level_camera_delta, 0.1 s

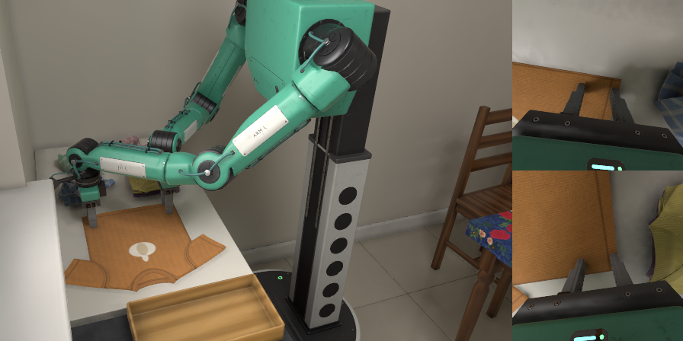R -215 836 1252, 0 100 0, -39 0 92, 42. L -416 839 1167, 0 100 0, -38 0 92, 42. Base. Camera 1633, 3 49 87, 100 -7 0

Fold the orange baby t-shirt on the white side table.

R500503500 L501503499 B500500500
